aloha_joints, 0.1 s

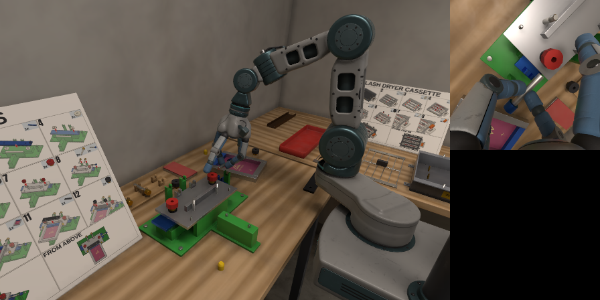R joints 29 -35 1 125 -17 47 18, 514 24 117, 8 21 -97, 100 0 8, 3, tips 0 -10 156, 98 0 155, 0 11 157, -98 0 156. Torso joints 586. Base. Camera 78 683 551, 50 -75 -44, -82 -57 5
[0.514, -0.610, 0.020, 2.181, -0.302, 0.813, 0.318, 0.02, 0.000, -0.010, 0.156, 0.098, 0.000, 0.155, 0.000, 0.011, 0.157, -0.098, 0.000, 0.156, 0.586, 0.000, 0.000, 0.000]

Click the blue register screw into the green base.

[0.508, -0.615, 0.041, 2.199, -0.279, 0.780, 0.304, 0.00, 0.000, 0.010, 0.142, 0.098, 0.000, 0.155, 0.000, -0.021, 0.131, -0.097, 0.000, 0.156, 0.586, 0.000, 0.000, 0.000]
